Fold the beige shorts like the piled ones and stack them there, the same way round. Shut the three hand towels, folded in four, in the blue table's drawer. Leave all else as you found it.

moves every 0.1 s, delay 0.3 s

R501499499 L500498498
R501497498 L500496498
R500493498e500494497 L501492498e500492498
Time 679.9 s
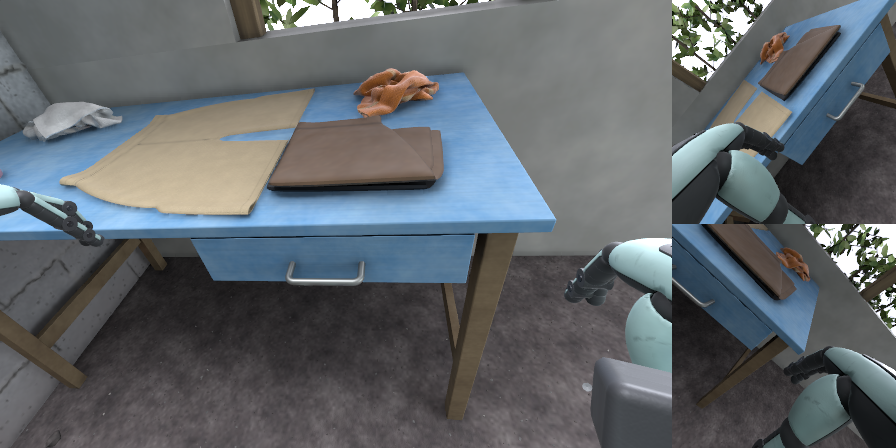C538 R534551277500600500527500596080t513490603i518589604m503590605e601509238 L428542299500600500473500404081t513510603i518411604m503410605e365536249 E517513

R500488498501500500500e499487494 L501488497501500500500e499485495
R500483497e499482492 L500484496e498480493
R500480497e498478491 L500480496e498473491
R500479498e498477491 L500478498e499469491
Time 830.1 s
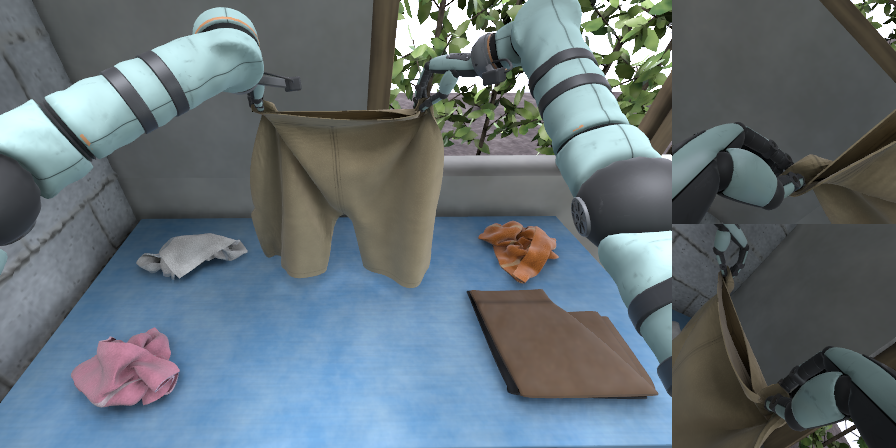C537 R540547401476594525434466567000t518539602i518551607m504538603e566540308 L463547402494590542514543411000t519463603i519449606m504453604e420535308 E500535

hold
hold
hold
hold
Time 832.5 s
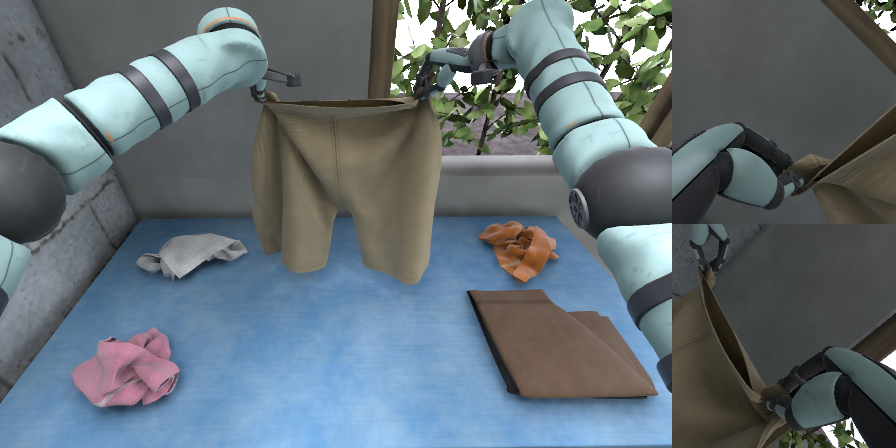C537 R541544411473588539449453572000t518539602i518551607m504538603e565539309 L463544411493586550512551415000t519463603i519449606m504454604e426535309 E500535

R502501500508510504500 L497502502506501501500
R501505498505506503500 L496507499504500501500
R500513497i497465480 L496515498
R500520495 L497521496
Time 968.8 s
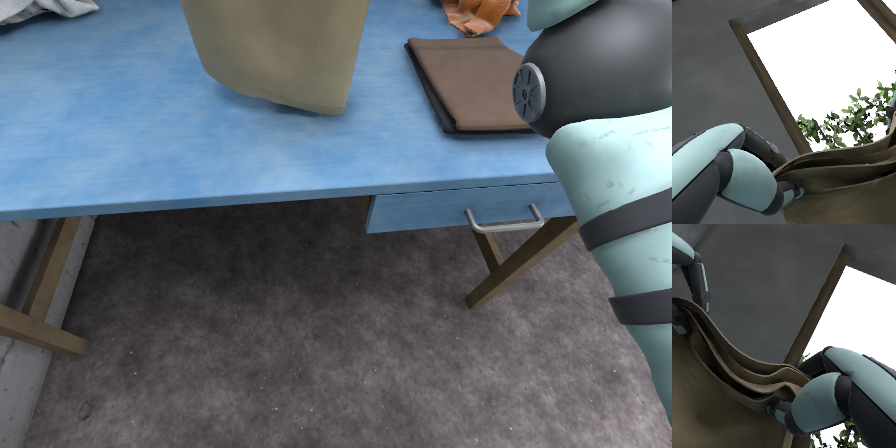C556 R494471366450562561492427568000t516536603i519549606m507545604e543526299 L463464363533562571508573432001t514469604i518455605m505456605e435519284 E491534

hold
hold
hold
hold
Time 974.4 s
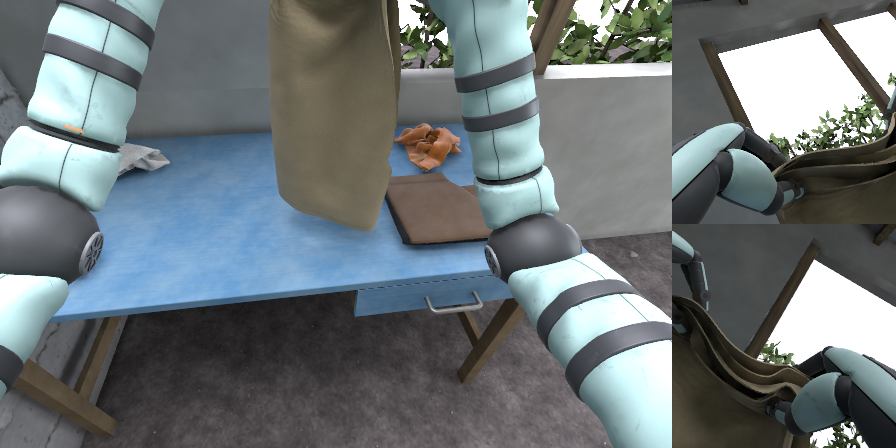C542 R513512387463562569505427568000t515536603i519549606m507545604e556564311 L482506389548562562494573432001t514469604i518455605m505456605e436546298 E491534

L500497498
hold
hold
hold
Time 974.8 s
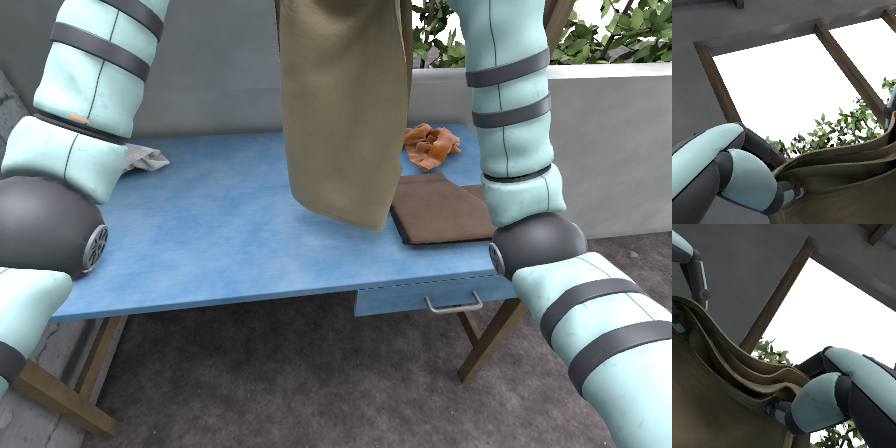C542 R516511387464562570506427568000t515536603i519549606m507545604e556564311 L484505389549562562493573432001t515469604i518455605m505456605e438545298 E491534

hold
R499497498 L499498497
L498497497
hold
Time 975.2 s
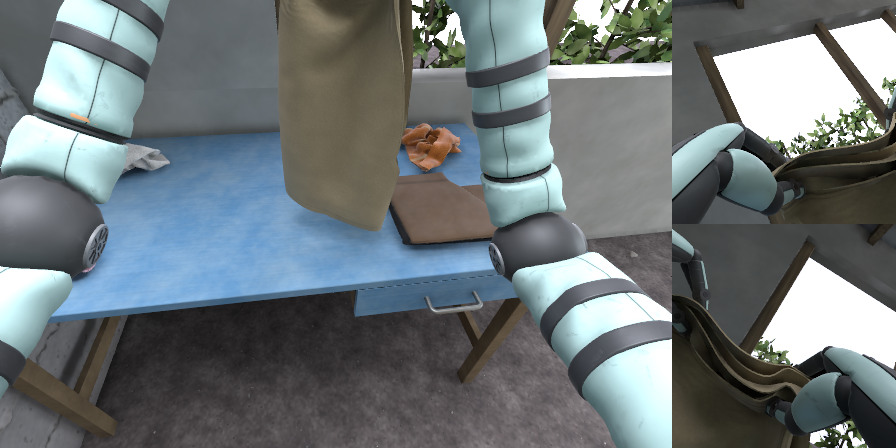C542 R516511386464562570506427568000t515536603i519549606m507545604e556564311 L485504389549562562493573432001t515469604i518455605m505456605e438545298 E491534

L499498497
hold
hold
hold
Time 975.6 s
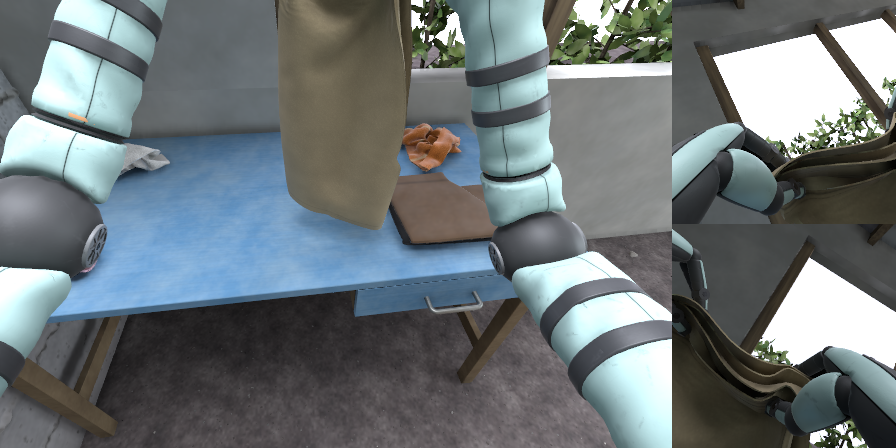C542 R516511387464562570506427568000t515536603i519549606m507545604e556564311 L484504389549562562493573432001t515469604i518455605m505456605e437545298 E491534

hold
hold
hold
hold
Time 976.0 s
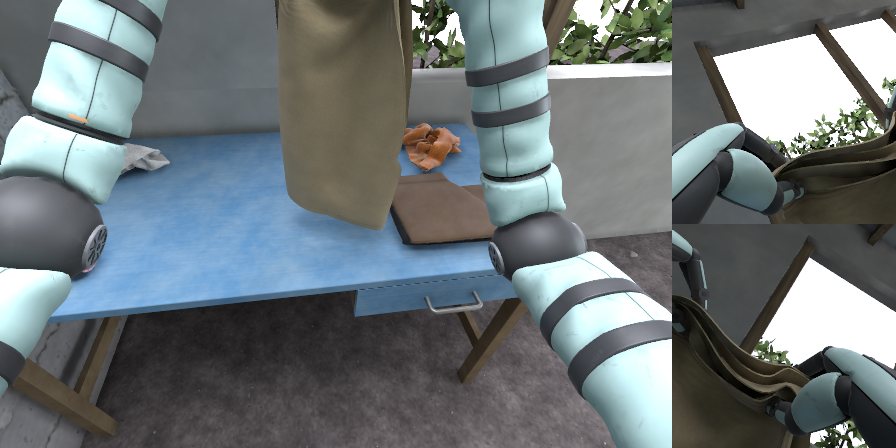C542 R516511387464562570506427568000t515536603i519549606m507545604e556564311 L484504389549562562493573432001t515469604i518455605m505456605e437545298 E491534

hold
hold
hold
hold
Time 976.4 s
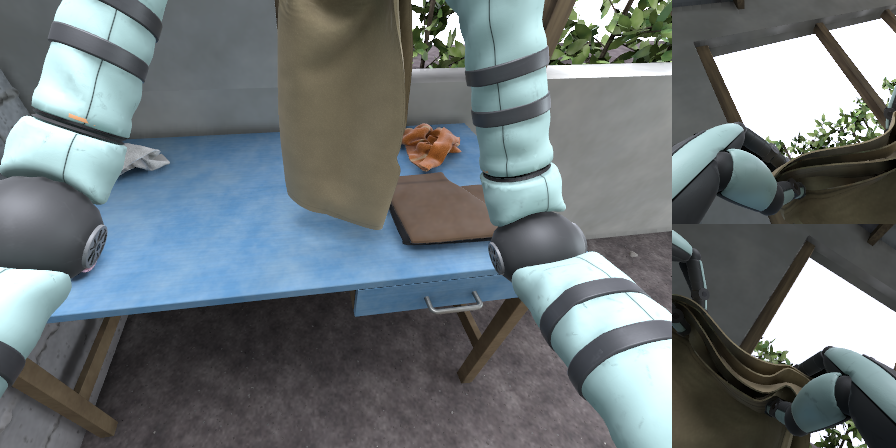C542 R516511387464562570506427568000t515536603i519549606m507545604e556564311 L484504389549562562493573432001t515469604i518455605m505456605e437545298 E491534

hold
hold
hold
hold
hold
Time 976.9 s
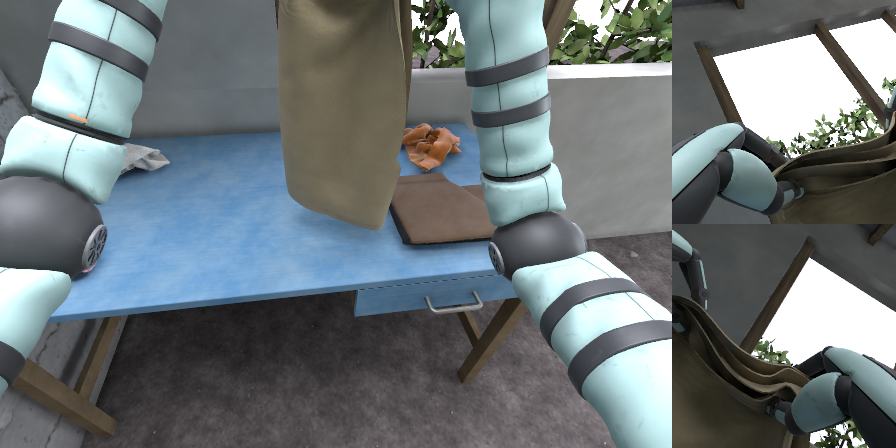C542 R516511387464562570506427568000t515536603i519549606m507545604e556564311 L484504389549562562493573432001t515469604i518455605m505456605e437545298 E491534

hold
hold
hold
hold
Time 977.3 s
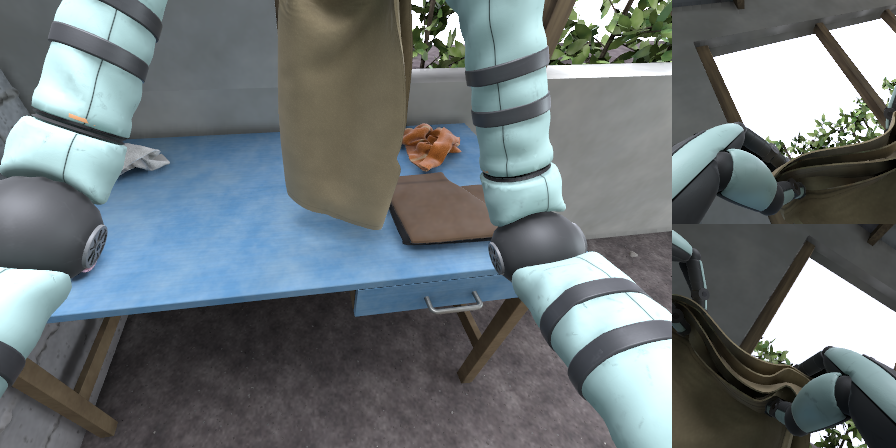C542 R516511387464562570506427568000t515536603i519549606m507545604e556564311 L484504389549562562493573432001t515469604i518455605m505456605e437545298 E491534

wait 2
B502496500
B505488500
B509479500
B514471500
B517463499
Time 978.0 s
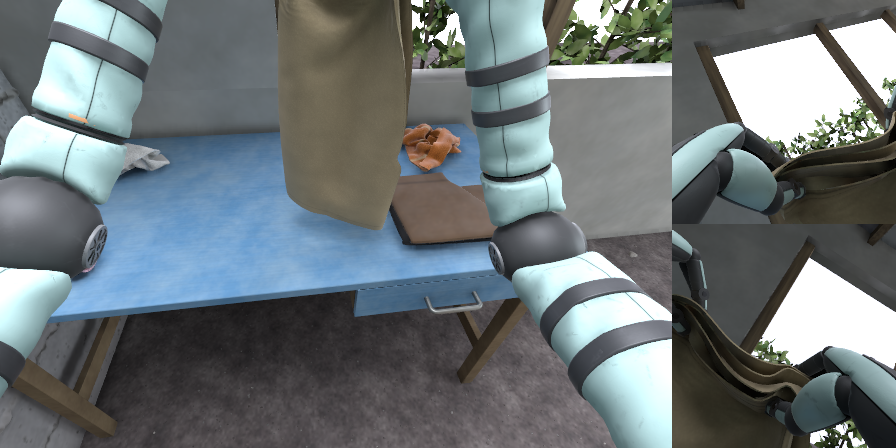C542 R516511387465562570506427568000t515536603i519549606m507545604e558564313 L484504389549561562493574433001t515469604i518455605m505456605e439545299 E491534

B520456499
B523450499
B525446499
B527442499
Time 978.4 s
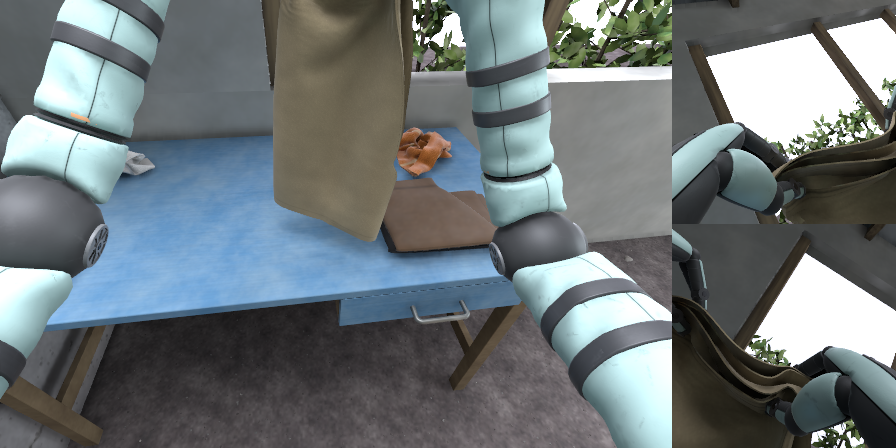C542 R516511387465562570506427568000t515536603i519549606m507545604e560564313 L485505389549562562493573432001t515469604i518455605m505456605e441545300 E491534

B528439499
B528439500
L502498498 B527440499
R499497497 B527441499
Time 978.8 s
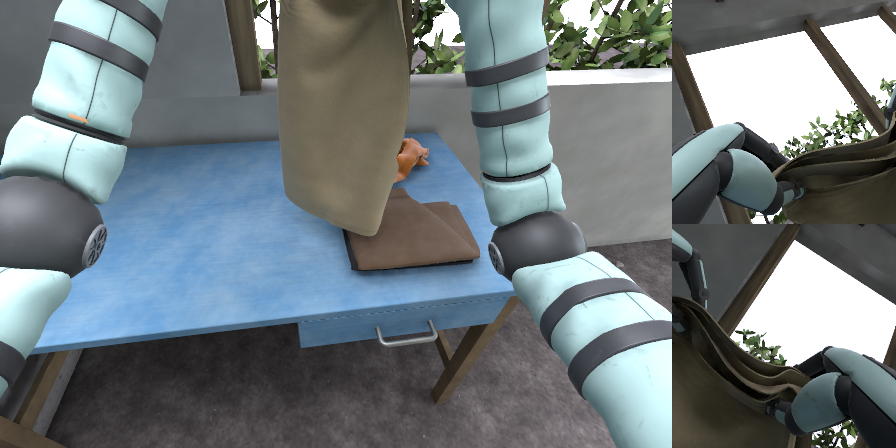C542 R516511387465562570506427568000t515536603i519549606m507545604e557564312 L484504389549561562493574433001t515469604i518455605m505456605e438545298 E491534

B526445499
B523450499
B520455499
B517461500
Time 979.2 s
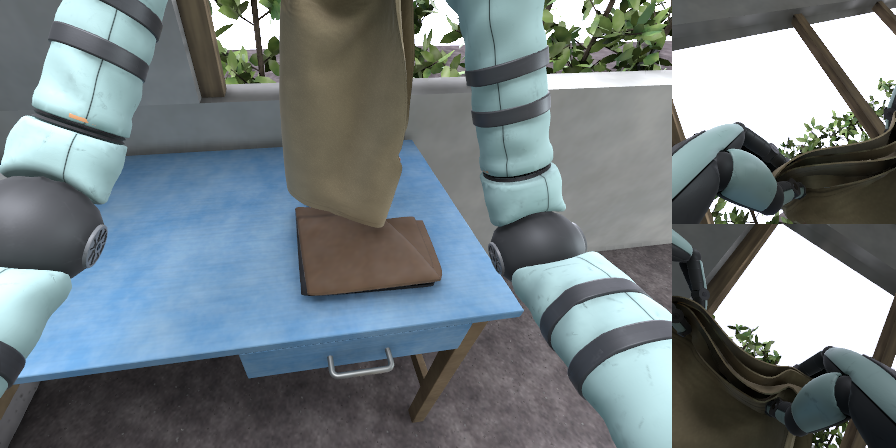C542 R515511386464562570506427568000t515536603i519549606m507545604e558564313 L484504389548562562493573432001t515469604i518455605m505456605e439545299 E491534

B514469500
B510478500
B506487500
B503495500
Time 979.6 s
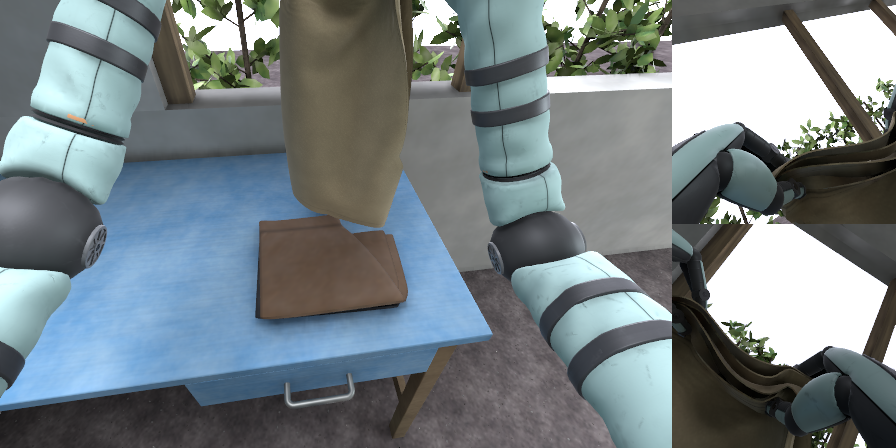C542 R515511386464562570506427568000t515536603i519549606m507545604e556564311 L484504389548562562493573432001t515469604i518455605m505456605e437545298 E491534

hold
hold
hold
hold
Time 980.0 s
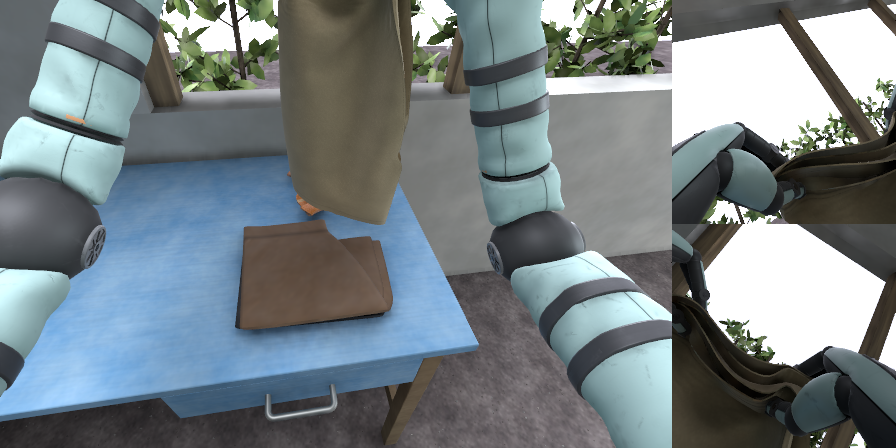C542 R515511386464562570506427568000t515536603i519549606m507545604e555564311 L484504389549562562493573432001t515469604i518455605m505456605e436545297 E491534

hold
hold
hold
L498498497
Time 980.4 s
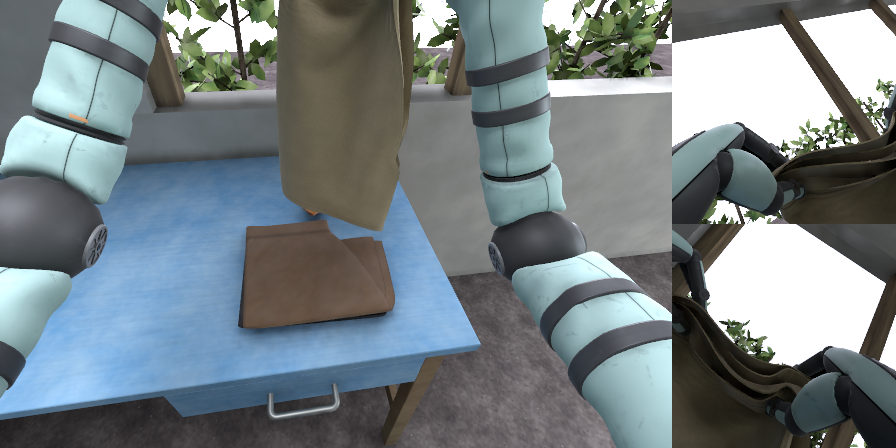C542 R516511387464562570506427568000t515536603i519549606m507545604e556564311 L484504389549562562493573432001t515469604i518455605m505456605e437545298 E491534

R499498498
hold
hold
hold
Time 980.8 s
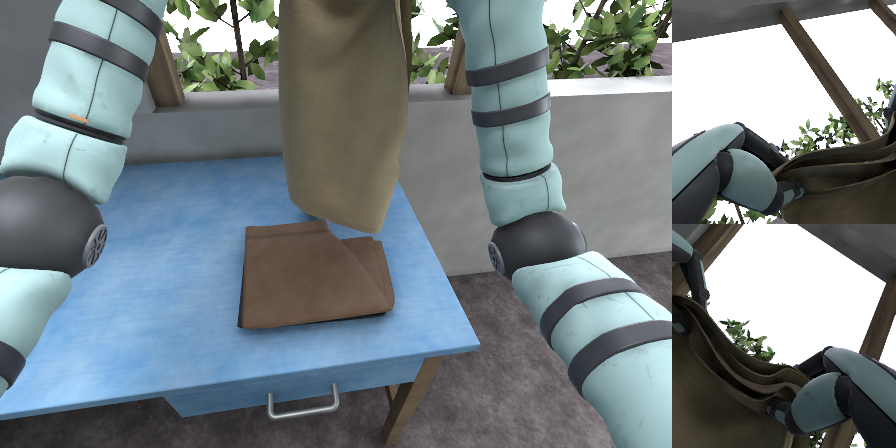C542 R515511387464562570506427568000t515536603i519549606m507545604e556564311 L484504389549562562493573432001t515469604i518455605m505456605e437545298 E491534

hold
hold
hold
hold
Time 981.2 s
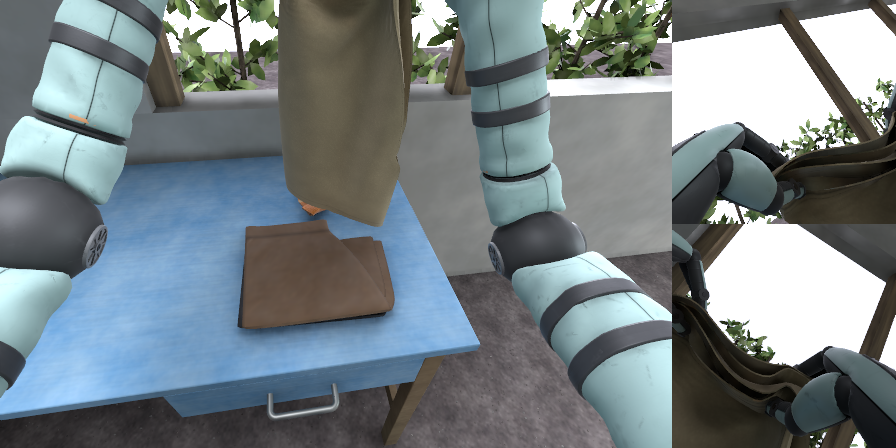C542 R515511387464562570506427568000t515536603i519549606m507545604e556564311 L484504389549562562493573432001t515469604i518455605m505456605e437545298 E491534

hold
hold
hold
hold
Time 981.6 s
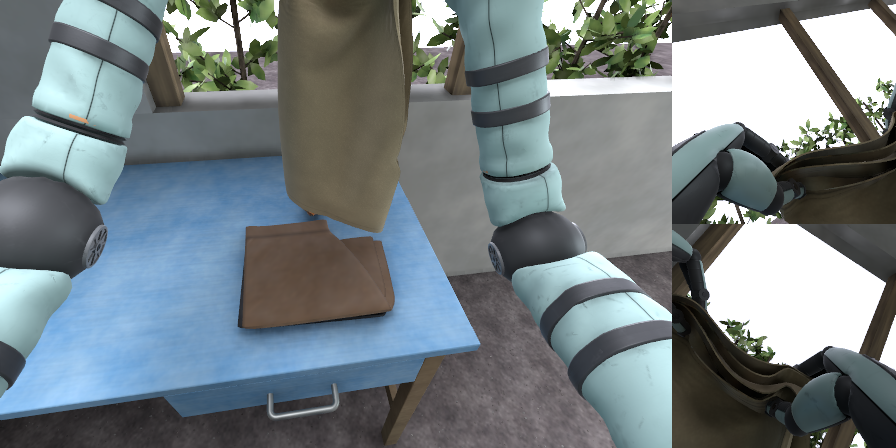C542 R515511387464562570506427568000t515536603i519549606m507545604e556564311 L484504389549562562493573432001t515469604i518455605m505456605e437545298 E491534

hold
hold
hold
hold
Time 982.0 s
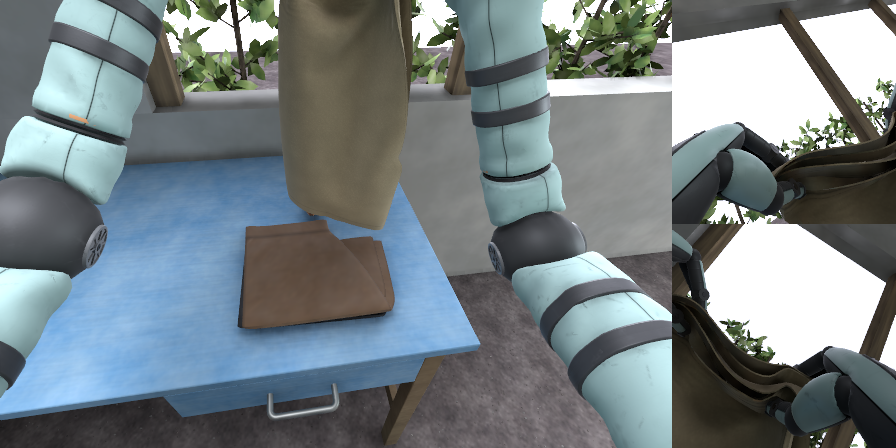C542 R515511387464562570506427568000t515536603i519549606m507545604e556564311 L484504389549562562493573432001t515469604i518455605m505456605e437545298 E491534

hold
R499502497 L499502497
R497506496 L498506496
R496510495 L496510496
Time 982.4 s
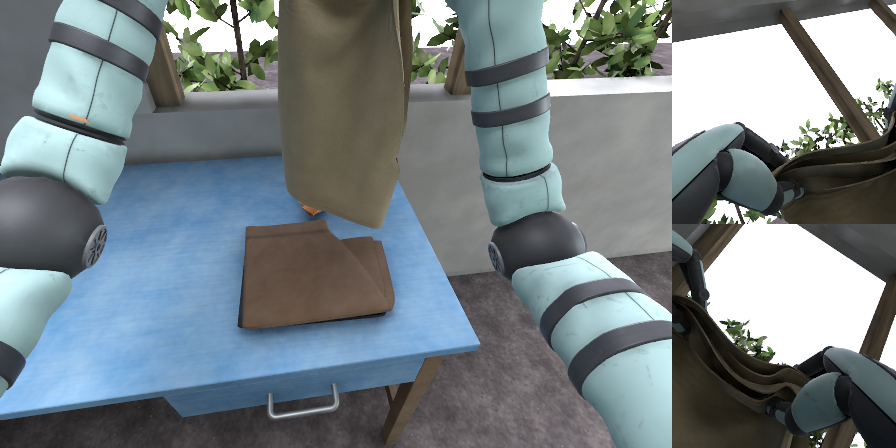C542 R515511387464562570506427568000t515536603i519549606m507545604e556564311 L484504389549562562493573432001t515469604i518455605m505456605e437545298 E491534

R495512494 L495511494
R495510492 L496510492499500500500
R497508489 L496508490
R498505486499500500500 L497505486
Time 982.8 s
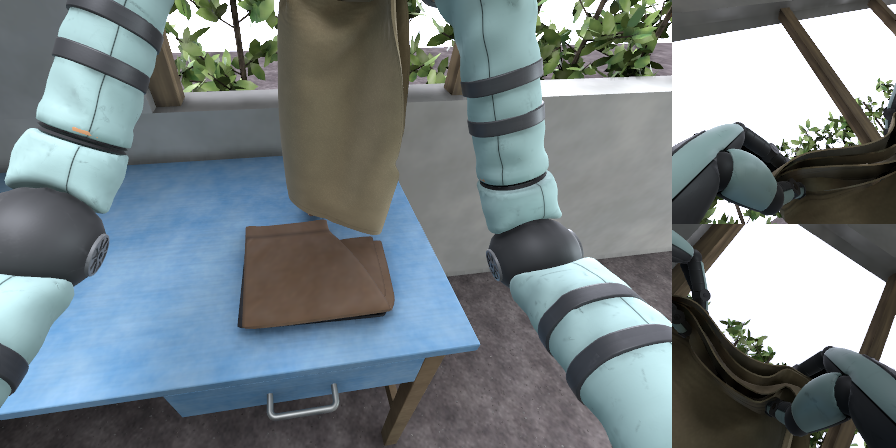C542 R514515386465562570506427568000t515536603i519549606m507545604e556568310 L483508388549561562493573433001t515469604i518455605m505456605e435550298 E491534

R499504483 L498504483
R499503481 L499503481499500500500
R499503481499500500500 L499503481
R499504482 L499504482499500500500
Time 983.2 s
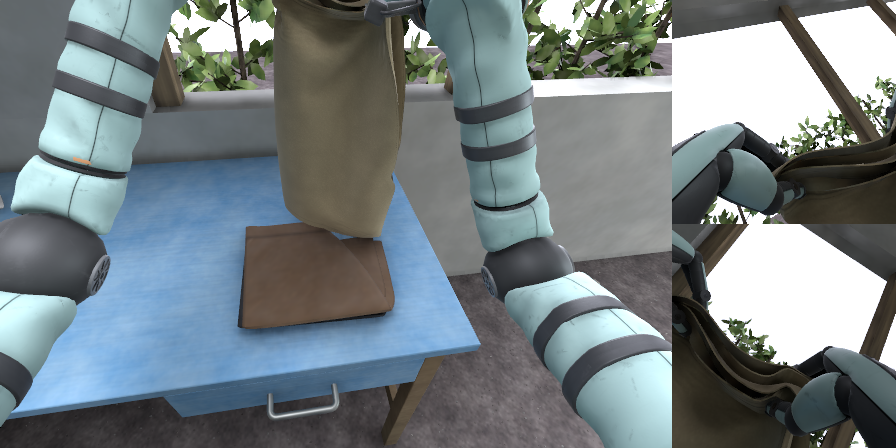C542 R513519381464562570506427568000t515536603i519549606m507545604e556573309 L482512384548562562493573432001t515469604i518455605m505456605e433557297 E491534

R499505484499500500500 L499505483
R499507485 L499507484499500500500
R499508485498500500500 L499509486498500500500
R499509486 L500509486498501500500
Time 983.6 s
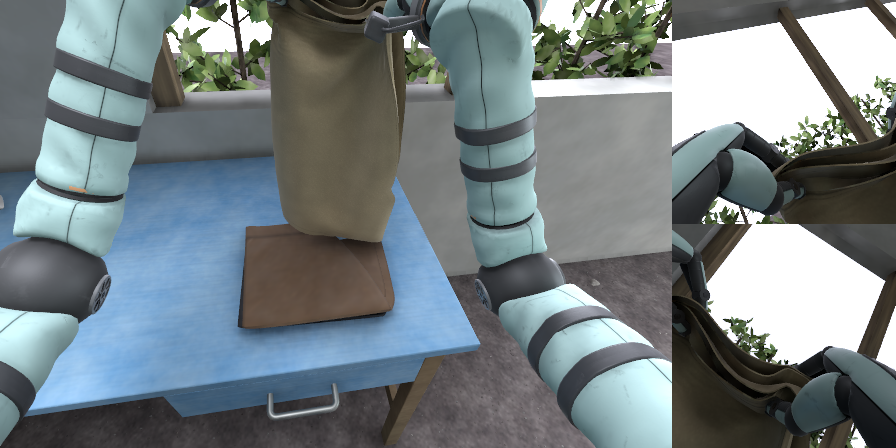C542 R513522374464563569506428569000t515536603i519549606m507545604e555577307 L481515376548563561494572431001t514469604i518455605m505456605e431563296 E491534

R499510487498500500500 L500510486498501500500
R498510487 L499510487
R498510488499500500500 L498509488499500500500
R498509489498500500500 L497510488498499500500
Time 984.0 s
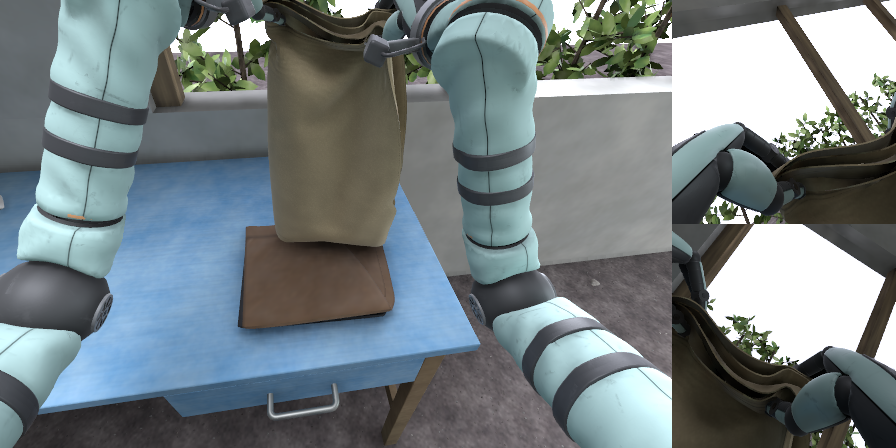C542 R512527368464564568507429570000t515536603i519549606m507545604e553582305 L481520371548564560494571430001t514469604i518455605m505456605e430568294 E491534

R497509489498499500500 L497510487
R496509489 L496509487499499501500
R496508489499499500500 L495509488498499501500
R495508489498498500500 L495510488498499500500
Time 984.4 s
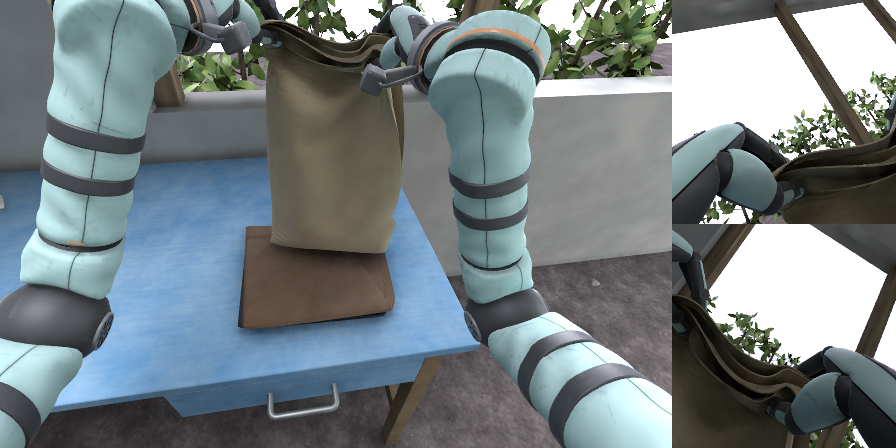C542 R511532363464566566507431572000t515536603i519549606m507545604e552587303 L480525366548565559494569428001t514469604i518455605m505456605e428574293 E491534

R494508490e501506496 L494510489
R495505493499499500500 L495506491499499500500
R498502495 L497503494
R499501496 L499501496
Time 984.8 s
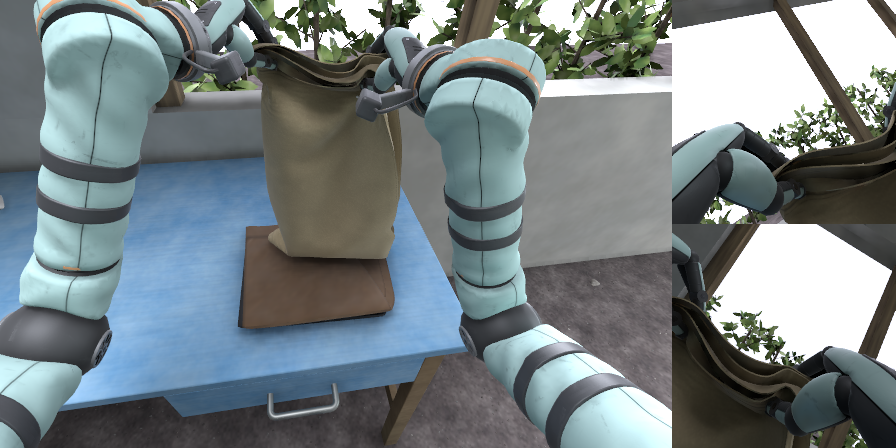C542 R509537359462567564505432574000t515536603i519549606m507545604e552591300 L478530361546567558495568427001t514469604i518455605m505456605e427579290 E491534

R500499498
hold
hold
hold
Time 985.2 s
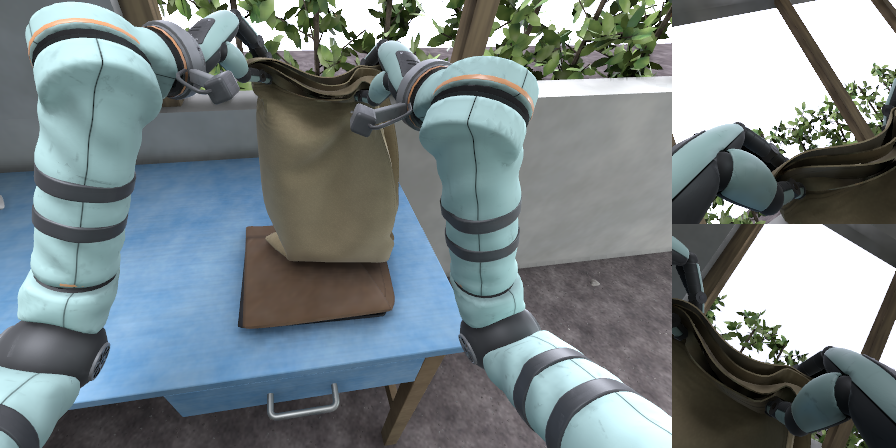C542 R508538357461567563504433574000t515536603i519549606m507545604e551592300 L477532359546567558496567426001t514469604i518455605m505456605e426581290 E491534

hold
L500498499
R501499499
hold
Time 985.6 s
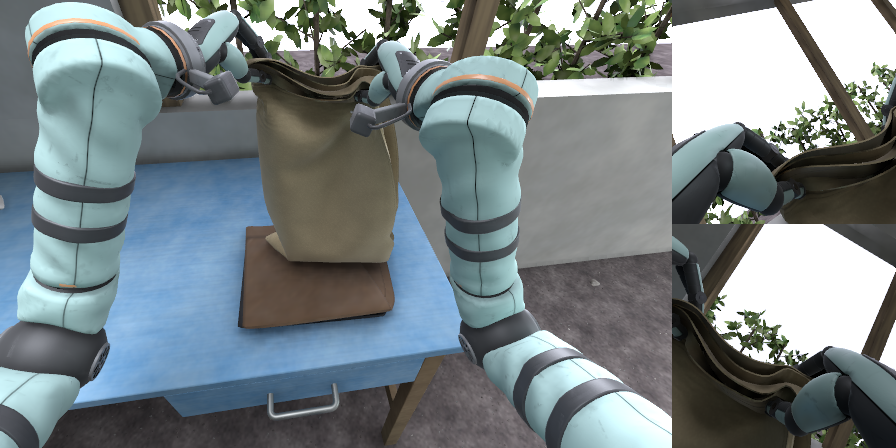C542 R508538358462567563504433574000t515536603i519549606m507545604e551592300 L477532359546567558496567426001t514469604i518455605m505456605e426581290 E491534

hold
hold
hold
hold
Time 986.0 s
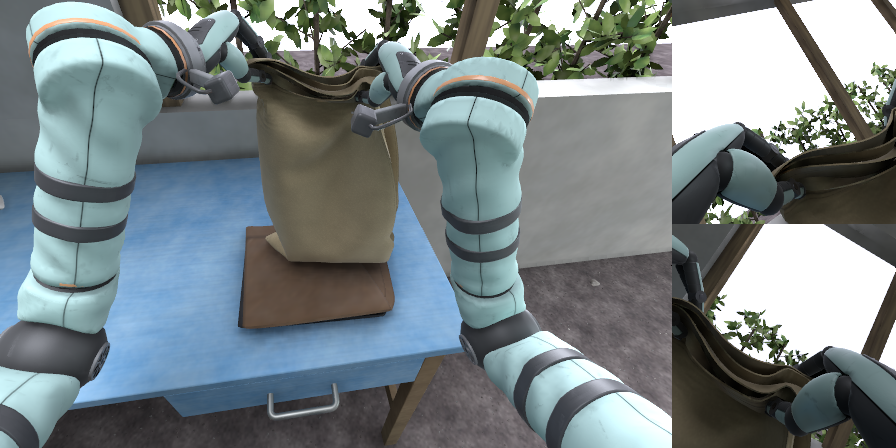C542 R508538358462567563504433574000t515536603i519549606m507545604e552592300 L477532359546567558496567426001t514469604i518455605m505456605e426581290 E491534

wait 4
R497497499500499500500 L497499498500499500500
R493496499500498500500 L493499496500498500500
R489496499500496500500 L489500495500496500500
R486495499500495500500 L486500494500495500500
R485495499500495500500 L485500493500495500500
R485495499500495500500 L485500493500495500500
R485495499500495500500 L485501494500495500500
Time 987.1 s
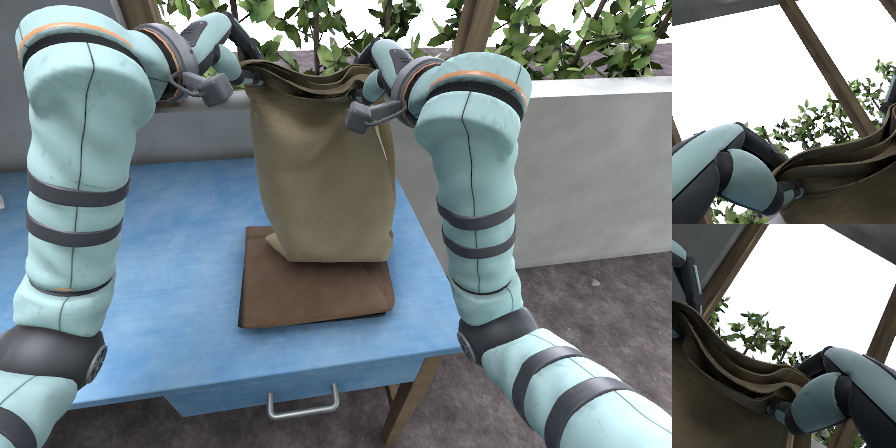C542 R505538358459567561501433574000t515536603i519549606m507545604e550590301 L473533359543567560499567426001t514469604i518455605m505456605e424582289 E491534

R485495499500495500500 L485500494500495500500
R485494499501495500500 L485500493500495500500
R487495500500495500500 L486500493500495500500
R490496499500496500500 L489500495500496500500
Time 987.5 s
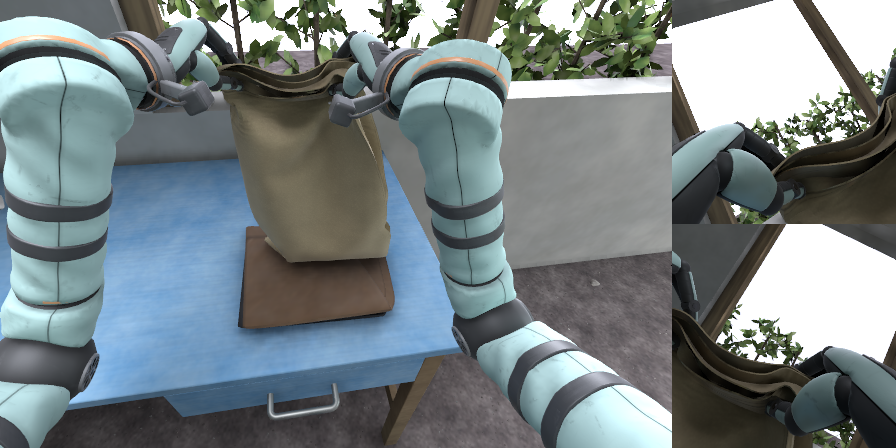C542 R498536358455568558495433574000t516536603i519549606m507545604e548588302 L466534357539567563505567426001t514469604i518455605m505456605e422584287 E491534

R493496499500497500500 L493500497
L497499498500499501500
hold
L501498498
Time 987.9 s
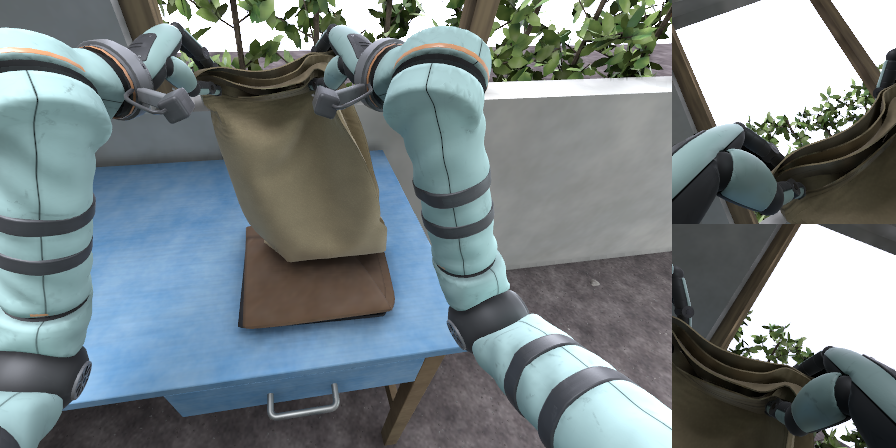C542 R492535359451568555490433574000t516536603i519549606m507545604e547586303 L460535355535567566510567426001t514469604i518455605m505456605e420586286 E491534

hold
hold
hold
hold
hold
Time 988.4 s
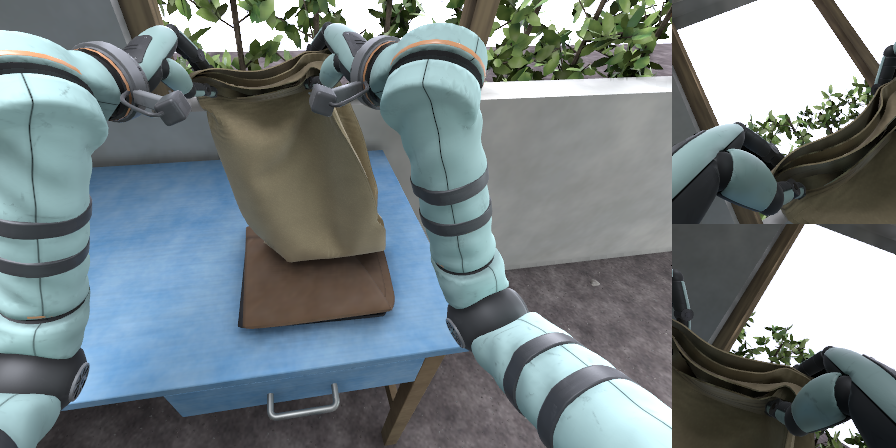C542 R492535359451568554490433574000t516536603i519549606m507545604e547586303 L460535355534567566510567426001t514469604i518455605m505456605e420586286 E491534

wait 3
R499497500 L499496500
R498495502501500501500 L498495501
R497493504501499501500 L497494503501499500500
R497491505501499500500 L497492504
R497490505501499500500 L497491505501499500500
R496491505501499500500 L496492505501499500500
R496491505 L496492504501499500500
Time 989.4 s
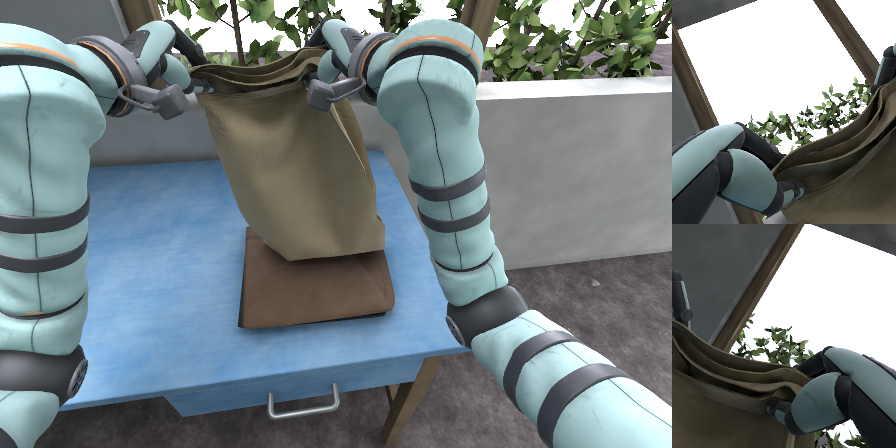C542 R490533361450567554490433573000t516536603i519549606m507545604e546584304 L459533356533567566510567427001t514469604i518455605m505456605e420584286 E491534

R496490506501499501500 L496492504502499500500
R496490506502499501500 L496492505
R497491505502499500500 L497492504501499500500
R498493504 L498493503501499500500
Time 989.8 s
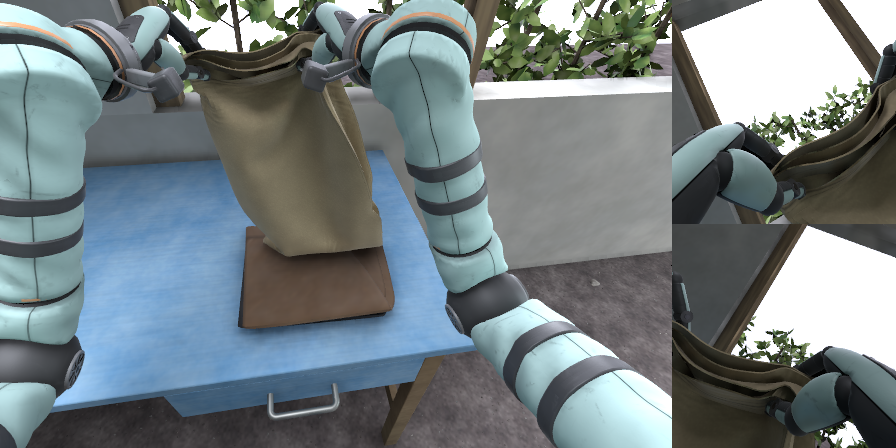C542 R489530364449567554489432573000t516536603i519549606m507545604e546580306 L457530359533566568511568428001t514469604i518455605m505456605e419582287 E491534

R499494502 L499495502501499500500
hold
hold
hold
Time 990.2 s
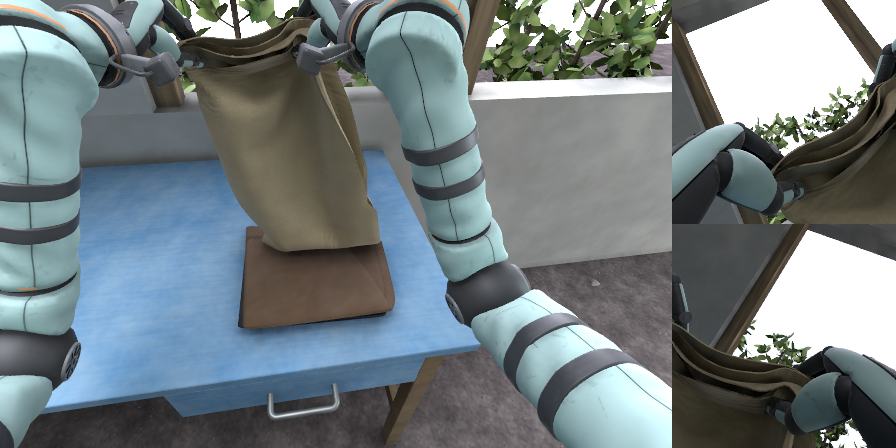C542 R487527367448566555488431571000t516536603i519549606m507545604e545578307 L456528362532565569512569429001t514469604i518455605m505456605e419580288 E491534

L500498498
hold
hold
hold
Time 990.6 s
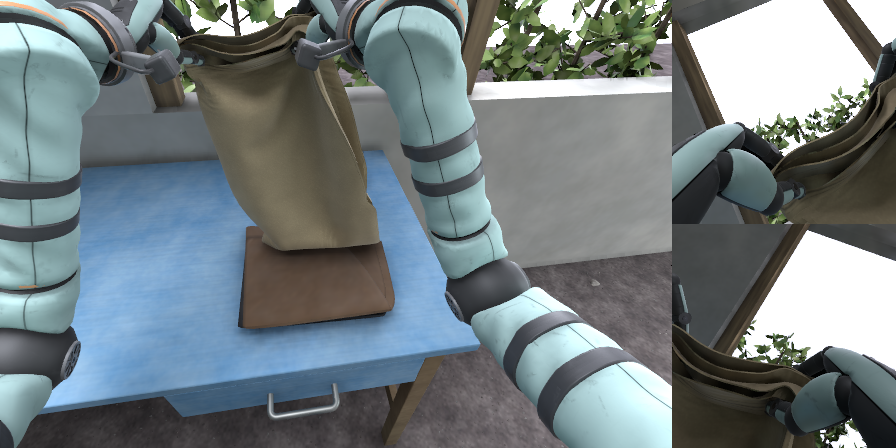C542 R487527367448566555488431571000t516536603i519549606m507545604e545578307 L455528362531565569512570429001t514469604i518455605m505456605e419580288 E491534

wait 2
R501500495 L501499496
R502501492 L502501493499500500500
R503503489499500500500 L503503489499501500500
R503505486499501500500 L503504487499501500500
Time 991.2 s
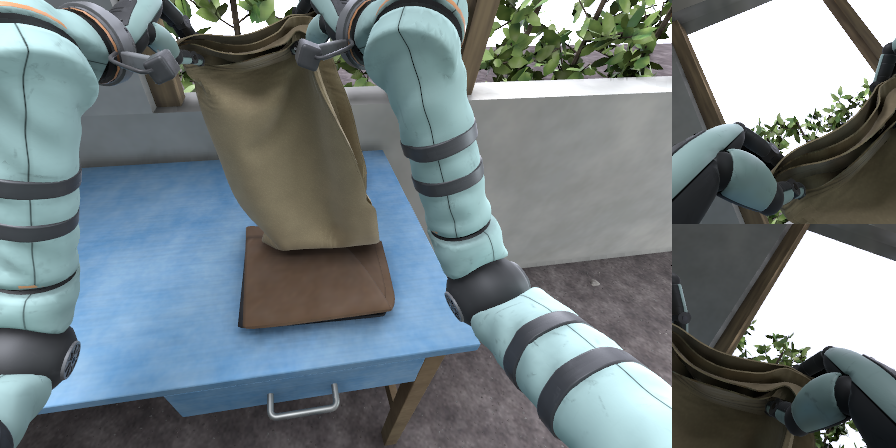C542 R487527366448566555488431571000t516536603i519549606m507545604e545578306 L455528361531565569512570429001t514469604i518455605m505456605e419580288 E491534

R503506485499501500500 L503504487499501500500
R503506485499501500500 L503504487499501500500
R503506486499501500500e503508497 L502505487499501500500
R503506486499501500500e508505499 L503506487499501500500
